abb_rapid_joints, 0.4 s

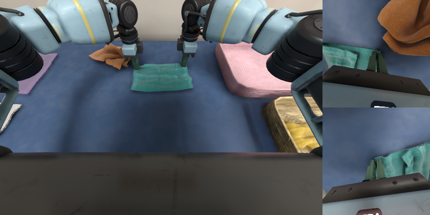R joints 128 12 -100 53 -80 86 130, 659 -111 16, -2 1 -100, -100 -1 2, 6. L joints 129 16 -102 61 101 -84 132, 642 121 15, -3 -1 -100, 100 -3 -3, 5. Torso joints 295. Base. Head 0 61. Camera 212 0 378, 48 0 -87, 0 -100 0
T_ROB_R: MoveAbsJ [127.9,11.8,-99.9,53.4,-80.1,85.6,130.4], vmax, fine, tool0;
T_ROB_R: g_MoveTo 6.0;
T_ROB_L: MoveAbsJ [129.4,15.7,-101.9,60.8,101.3,-84.5,132.1], vmax, fine, tool0;
T_ROB_L: g_MoveTo 4.7;
Set_torso [295.1];
Set_base [0.0,0.0,0.0];
Set_head [0.1,61.1];

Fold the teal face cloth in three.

T_ROB_R: MoveAbsJ [127.6,12.2,-100.0,54.5,-80.1,85.5,131.1], vmax, fine, tool0;
T_ROB_R: g_MoveTo 0.0;
T_ROB_L: MoveAbsJ [129.3,16.3,-102.0,62.2,101.2,-84.3,132.9], vmax, fine, tool0;
T_ROB_L: g_MoveTo 6.1;
Set_base [-0.1,-0.1,0.0];
